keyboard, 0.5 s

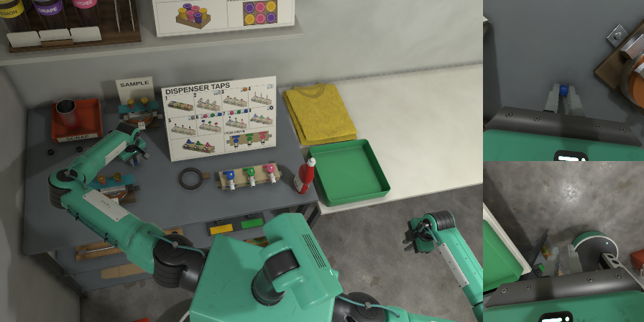R 725 1285 474, -1 100 0, 2 0 -100, 17. L -308 1439 853, 1 100 0, -74 0 -68, 16. Base. Camera 1453, 8 85 52, 100 -10 0

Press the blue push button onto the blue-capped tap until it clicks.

L> d15 r33 s3 x9
